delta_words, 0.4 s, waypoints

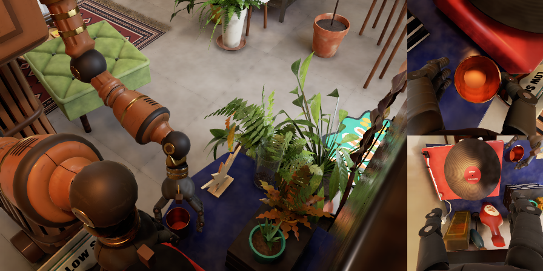R -116 577 205, 0 100 0, 62 0 79, 126, tips 0 -75 145, 23 74 147, 0 74 147, -23 74 147. L -72 906 441, 2 82 -57, -100 0 -3, 94, tips 0 57 145, 23 -55 146, 0 -55 147, -23 -55 147. Camera 956, 0 76 65, 100 0 0

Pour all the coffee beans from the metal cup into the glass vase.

R right 0 L up 40 away 5 open 1t500500500i500500500m500500500r500500500
